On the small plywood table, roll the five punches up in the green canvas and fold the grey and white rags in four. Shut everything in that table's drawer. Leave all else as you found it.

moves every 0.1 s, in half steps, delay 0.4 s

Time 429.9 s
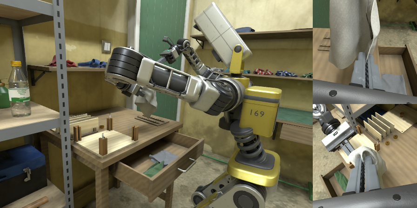C513 R495507496427561470463501593004e581516548 L481543478553547571572519433002e477506372

R508504499502520496500 L475488490499506516500
R506504497498518496500 L478490494499506516500
R504504496493516493500 L482490498501506516500
R503506494489514493500 L486492505503508516500
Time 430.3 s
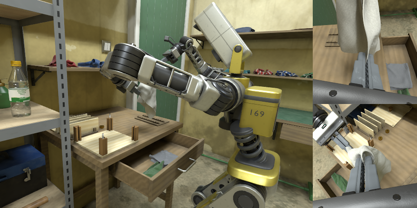C513 R497508496426565481476501597004e581512547 L475541474550554568566527430002e477503372

R503506494487512493500 L489492509503508514500
R503508494487514493500 L489494511503506514500
R501506494486514495500 L489494511503506516500
R501506492486514495500 L489492511503508516500
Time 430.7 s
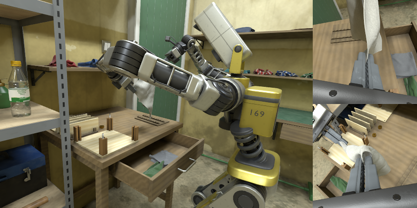C513 R498509495427567489489505599004e580510546 L471538473546560565559534427002e478502373

R501508494486514495500 L489492511503508514500
R501508494486512495500 L489494511505506514500
R501508492487512493500 L489494509505506516500
R501506492485514493500 L489492509503506516500
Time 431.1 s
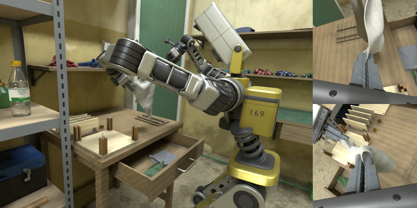C513 R499510494429570490500515599004e579509545 L468537475542564564551542425002e478500377

R501506494484514495500 L489492511503508516500
R502506496486514495500 L489492511503508514500
R503506494486514495500 L489494511503506514500
R501506492486514495500 L489494511503506516500
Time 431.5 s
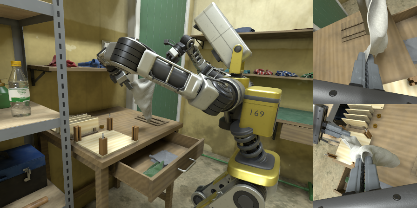C513 R499512492431572489511525596004e578509545 L466535478538567563542549423002e478499379

R501508492487512493500 L489492511503508516500
R501508494487512493500 L489492511503508516500
R501506494486514495500 L489492511503506514500
R501506492486514495500e500494498 L489492511503506514500
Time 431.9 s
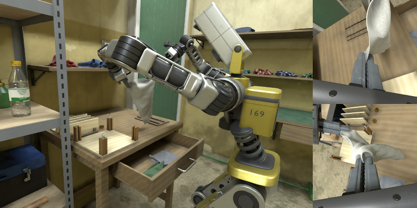C513 R499513491433574489522534591004e577510544 L463534480534570563532554422002e478498382

R501506492486514495500 L489492509503506516500
R501506494485514493500 L489492511503508516500
R501508494485512493500 L489492511503508516500
R501508494486512495500 L489494511503508514500
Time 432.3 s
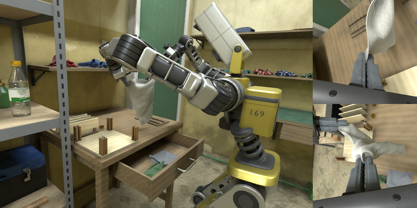C513 R499515490435575488533542585004e576509544 L461532482529573562521559422002e478497384

R503506492486514495500 L489492511505506514500
R503506492486514495500 L487492511503506516500
R501506492487514493500 L489492511503506516500
R499506492487514493500 L491492511503508516500
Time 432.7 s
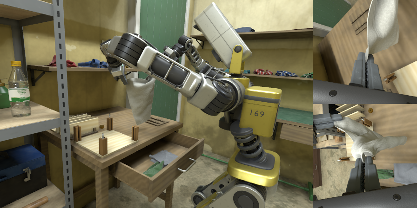C513 R500517488438577485544550575004e575509543 L458530485523575562508562422002e478496387

R499506492486514495500 L491494513503508516500
R497506492488512495500 L493494515503508516500
R495506493490512495500 L495496516501510516500
R493506491492514495500 L497498516500510518500e505490514
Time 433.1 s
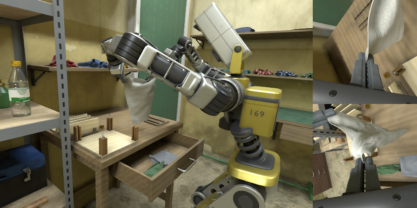C513 R500518487440578484553554566004e574510543 L456529487518576563499564423002e478495389

R495506491492514497500 L499498516500510518500e507488515
R495508491492512497500 L499496516502510518500
R493508491492512495500 L496498518502510518500
R493506489492512495500 L496498518500510518500
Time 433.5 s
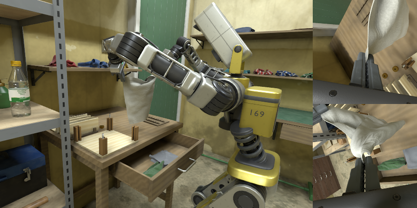C513 R499519485442579483561557555004e572510542 L455528490513577562485564424002e479494392

R495506489490514495500 L496498518500510518500
R495506491490514495500 L498496518500510518500
R493506491492512495500 L498498518500510518500
R493506491492512497500 L497498516501510516500
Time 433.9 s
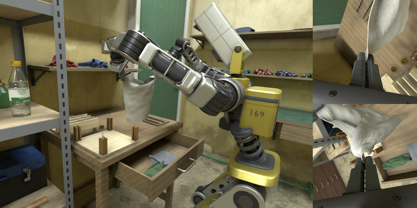C513 R497521483442580484568558546004e570509540 L454527494507578562471561426002e480492395

R493506491492514497500 L497496516501510516500
R493508491492514495500 L498496518502510518500
R495506491490512495500 L498496518502510518500
R495506489490512495500 L498496518500512518500
